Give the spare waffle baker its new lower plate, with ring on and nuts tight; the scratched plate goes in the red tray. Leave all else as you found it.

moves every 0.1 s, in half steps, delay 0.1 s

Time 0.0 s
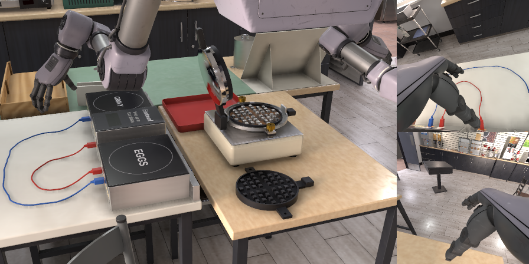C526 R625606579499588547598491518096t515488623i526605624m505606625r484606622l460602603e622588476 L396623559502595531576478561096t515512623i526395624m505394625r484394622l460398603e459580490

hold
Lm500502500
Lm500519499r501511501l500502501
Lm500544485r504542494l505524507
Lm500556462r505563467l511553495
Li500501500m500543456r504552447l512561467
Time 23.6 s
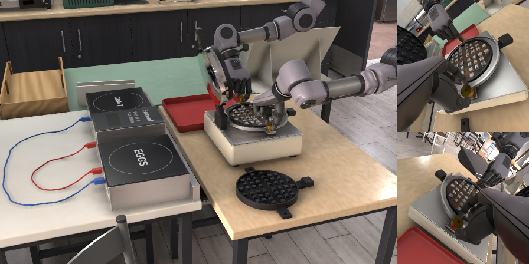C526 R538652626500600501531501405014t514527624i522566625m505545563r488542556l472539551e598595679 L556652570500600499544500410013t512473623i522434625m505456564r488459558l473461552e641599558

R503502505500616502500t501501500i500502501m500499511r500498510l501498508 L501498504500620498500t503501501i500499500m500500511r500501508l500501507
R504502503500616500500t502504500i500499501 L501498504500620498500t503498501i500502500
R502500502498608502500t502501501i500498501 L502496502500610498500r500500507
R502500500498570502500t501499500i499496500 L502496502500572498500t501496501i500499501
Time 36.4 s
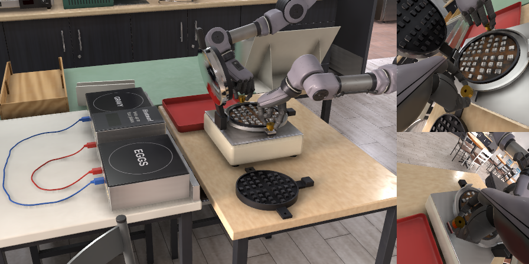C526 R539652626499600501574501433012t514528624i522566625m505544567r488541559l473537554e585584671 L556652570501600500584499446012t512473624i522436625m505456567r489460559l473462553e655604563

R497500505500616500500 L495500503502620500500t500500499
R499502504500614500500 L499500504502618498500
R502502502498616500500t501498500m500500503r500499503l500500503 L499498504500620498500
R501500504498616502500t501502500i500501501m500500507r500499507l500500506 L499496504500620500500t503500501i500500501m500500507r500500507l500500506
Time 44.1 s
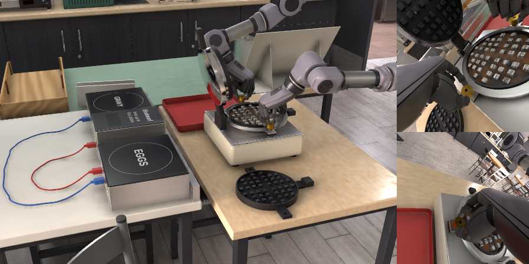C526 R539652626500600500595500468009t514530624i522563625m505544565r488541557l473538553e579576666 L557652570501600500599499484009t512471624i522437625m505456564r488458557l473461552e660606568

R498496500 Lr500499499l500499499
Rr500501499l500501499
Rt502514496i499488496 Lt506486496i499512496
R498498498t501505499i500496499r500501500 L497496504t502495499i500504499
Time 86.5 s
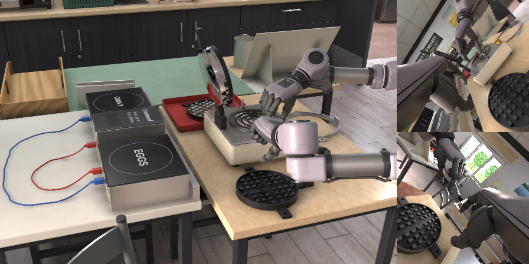C526 R553640546464592487430464438037t515511625i524582626m505543575r489540566l473537560e664606568 L542640508470586541503543410025t515481624i523426626m505456574r489460566l473463559e630605445

hold
hold
hold
R500520498 L502520498
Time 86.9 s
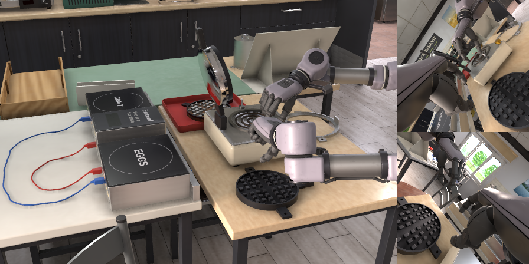C526 R553640546464593488430465438037t515511625i524582626m505543575r489540566l473537560e664606566 L542640508470586541502544410025t515481624i523426626m505456574r489460566l473463559e628605444

R501544496 L503544496
R501572494500498500500 L506572493500498500500
R502590492 L506590491
R502598492500498500500 L506598491500498500500
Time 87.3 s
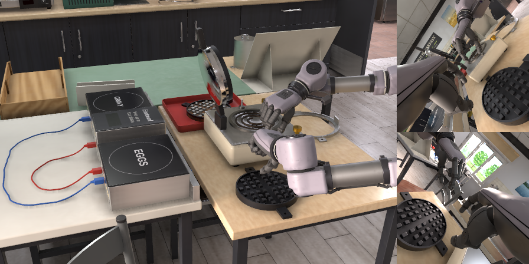C526 R553651545464593487431465437037t515511625i524582626m505543575r489540566l473537560e664606564 L542651507470586541503544410025t515481624i523426626m505456574r489460566l473463559e628605445

R504594493 L506592493500498500500
R503574495 L503574495
R501550496 L503550496
R500526498 L500524498
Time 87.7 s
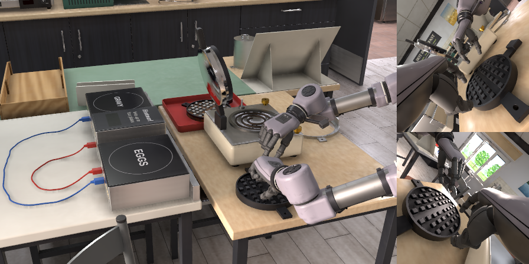C526 R554668544465593486431464437037t515511625i524582626m505543575r489540566l473537560e660607560 L543668506470586541503544410025t515481624i523426626m505456574r489460566l473463559e625605447

L500508498498498500500
hold
hold
R500514500 L500516500
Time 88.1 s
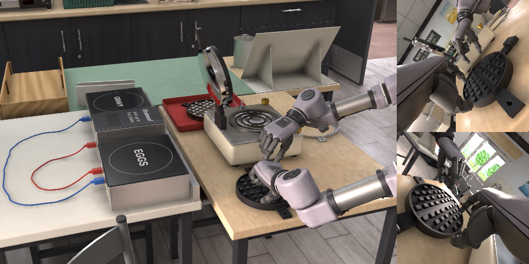C526 R554670544464593487431465437037t515511625i524582626m505543575r489540566l473537560e659607559 L544670505470586540504543410025t515481624i523426626m505456574r489460566l473463559e624604447

R498530500 L500530502
R497536495 L501536506
R494532489 L502532513
R493520482 L505520517
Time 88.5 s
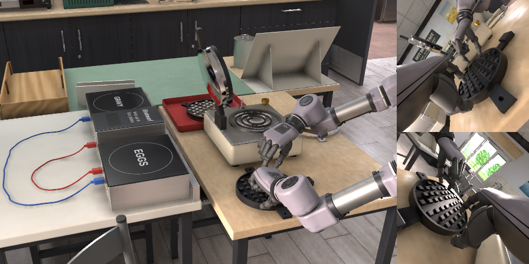C526 R553676543464593487431464437037t515511625i524582626m505543575r489540566l473537560e656606559 L544676506469586540504543410025t515481624i523426626m505456574r489460566l473463559e621603449

R492508480 L506508522
R490500480 L507502526t501498500
R490498480 L507500528
R490500478500498500500t502505500 L508502530t504492500
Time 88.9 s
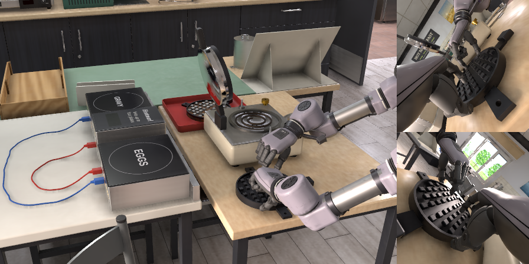C526 R552677539465593487431465437044t513504624i524582626m505543575r489540566l473537560e653606556 L544677509469587539504543410033t511489624i523426626m505456574r489460566l473463559e620603451

R490500478t504510501 L508504530t506487500
Rt506515501 L507504526t507483500
R495502487t508519501 Lt510477500
Rt510523501 Lt511473500
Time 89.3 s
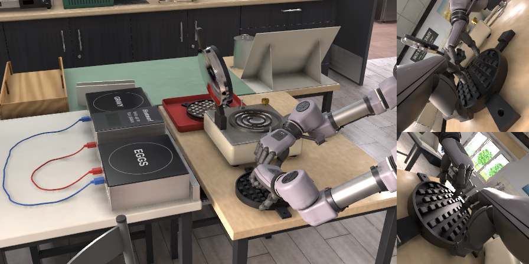C526 R550677537465593488431466436051t509497623i524582626m505543575r489540566l473537560e652606555 L545677512469587538504541409041t509497623i523426626m505456574r489460566l473463559e621603453

R496500489t511526500 L507504516t512470499
R498492489t512528500 L507496516t513467499
R498480489t513531499 L507486518t514465497
R496460489t513532498 L507464518t514463496
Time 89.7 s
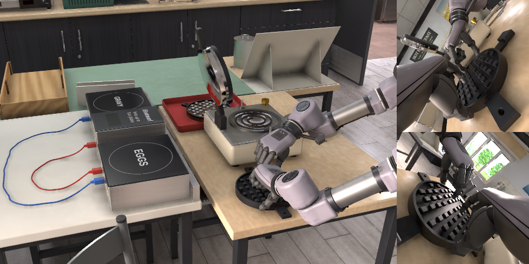C526 R551677538466593489431467435050t510498623i524582626m505543575r489540566l473537560e652606555 L545677511468587537504540409040t510496624i523426626m505456574r489460566l473463559e622603452

R496440489t513533498 L507444516t513460495
R494426489t514534498 L503428513t512458493
R497420487t514534497 L503420513t512457493
R496416489t514535497 L503416513t511458492
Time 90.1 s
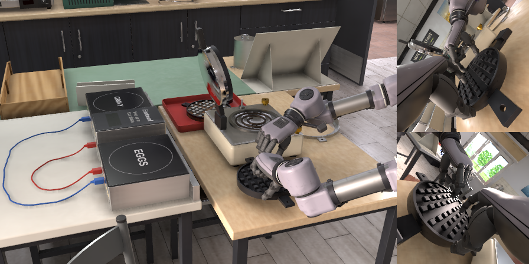C526 R551666538465593489432467435048t511499624i524582626m505543575r489540566l473537560e657607556 L545666511469587538504541409039t514495625i523426626m505456574r489460566l473463559e627605450

R496416489t514536497 L503418513t511458492
R496416489t514537496 L503418513
R496422489t514538496 L502422513
R496434489t514539496 L503434513t510460492
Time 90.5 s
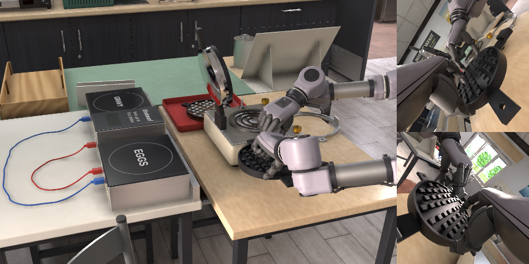C526 R551650539465593489432466435048t512500624i524582626m505543575r489540566l473537560e661607558 L545650510469587538503541409036t514492625i523426626m505456574r489460566l473463559e631606448

R496452489t514540495 L503452513
R496470489 L503472513t510460491
L503486513
R494494489
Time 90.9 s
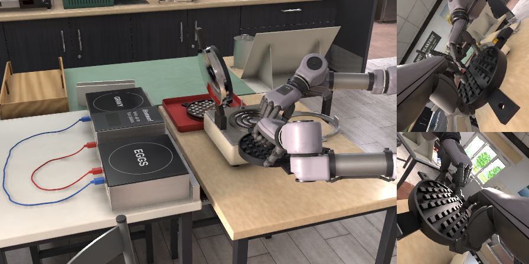C526 R552642539465593489432466435047t514501624i524582626m505543575r489540566l473537560e662607560 L544643510469587538503541409035t514491625i523426626m505456574r489460566l473463559e632606446

R494494489
hold
Lt509461491
hold
Rt513540494 Lt510461490
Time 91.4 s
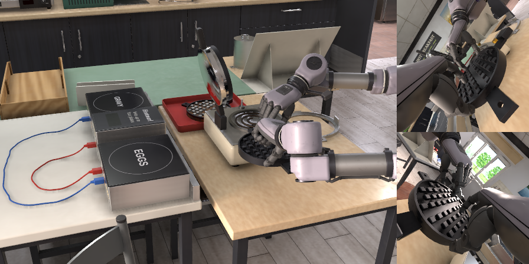C526 R552642539465593488432466435047t514501624i524582626m505543575r489540566l473537560e661607560 L544643510469587538503541409034t514490625i523426626m505456574r489460566l473463559e632606446

hold
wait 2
Rt513540494
hold
B500496502
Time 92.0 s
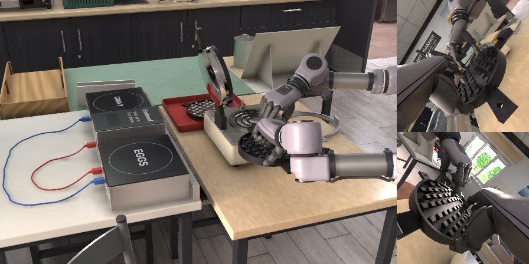C526 R552642539465593488432466435046t514502624i524582626m505543575r489540566l473537560e661607560 L544643510469587538503541409033t513489624i523426626m505456574r489460566l473463559e632606446

B500488506
B499479510
B499471515
B499463519
